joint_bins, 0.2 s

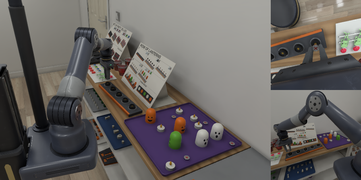R joints -65 60 47 0 73 49, 324 556 82, 0 0 -100, -26 96 0, 23. Torso joints 518. Base. Camera 108 -792 738, 26 84 -48, 96 -28 2

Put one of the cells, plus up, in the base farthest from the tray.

128 131 130 128 123 128 39 128 128 128 128
